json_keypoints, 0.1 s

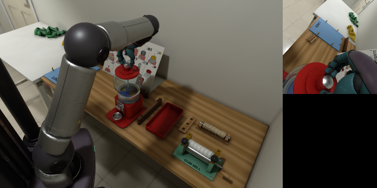R 334 413 323, 0 1 -100, -63 78 0, 34, tips 14 22 124, 23 72 126, 6 71 125, -10 40 66, -21 39 60. Base. Camera 264 -356 823, 13 73 -67, 98 -18 0
{"arm": {"points": [333.6, 412.4, 442.6, 350.9, 391.9, 322.5, 316.6, 434.2, 322.7], "thumb": [14.4, 22.0, 124.0], "index": [23.4, 71.6, 125.5], "middle": [6.2, 71.2, 125.3], "ring": [-9.7, 40.2, 66.1], "little": [-21.4, 38.9, 59.5]}, "base": [0.0, 0.0, 0.000]}

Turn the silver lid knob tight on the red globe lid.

{"arm": {"points": [333.8, 412.1, 442.6, 350.8, 397.5, 322.6, 316.6, 427.8, 322.7], "thumb": [15.4, 26.0, 124.0], "index": [23.4, 66.6, 125.5], "middle": [6.2, 66.2, 125.3], "little": [-20.7, 39.0, 59.1]}, "base": [0.0, 0.1, 0.000]}
